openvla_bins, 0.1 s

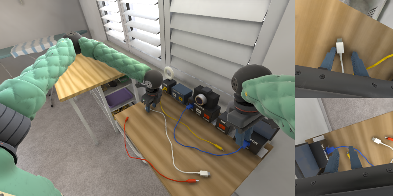R 313 135 476, 21 85 48, -86 39 -32, 25. L 21 54 813, -3 66 75, 70 -52 49, 40. Camera 575, -12 -76 -64

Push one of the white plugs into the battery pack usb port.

128 128 128 128 128 128 58 129 127 129 128 127 127 93
